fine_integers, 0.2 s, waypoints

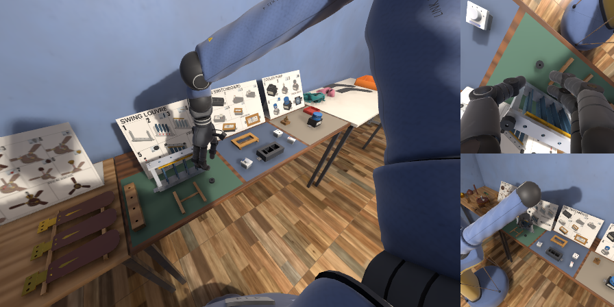R 621 -38 134, 0 -1 -100, -80 59 0, 42, tips 0 -33 177, 15 32 178, -15 31 178. Base. Camera 138 -23 589, 73 -17 -66, -23 -97 0
62129,-3821,13399,14138,-27996,56,4245,0,-3320,17682,1517,3208,17796,-1517,3141,17797,0,0,0

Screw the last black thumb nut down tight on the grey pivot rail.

61289,-4083,9756,17652,-25936,43,4256,0,-3320,17645,1517,3271,17763,-1517,3168,17777,-1,-2,-4
